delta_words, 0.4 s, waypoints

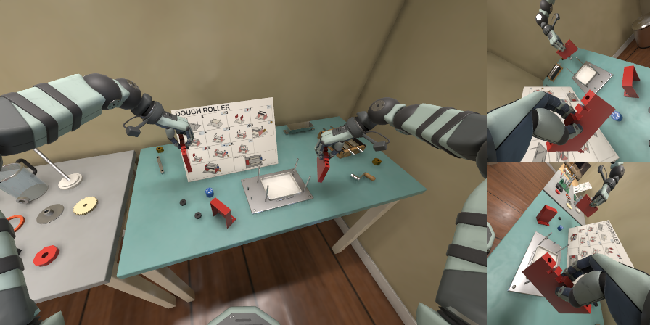R 276 422 440, 2 100 1, -97 1 24, 8, tips 13 28 104, 20 49 105, 6 49 105, -8 36 47. L -194 372 441, -1 100 1, -95 -1 -32, 8, tips 13 -28 104, 19 -49 105, 6 -49 105, -8 -36 47. Base. Camera 1479, 0 72 70, 100 0 0

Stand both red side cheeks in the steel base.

R left 43 down 9 away 34 ccw 29 close 8t502523490i498489496m498489494r500500500 L right 165 up 1 near 28 cw 3 close 8t502478490i498513495m499511495r500500500 B500500500
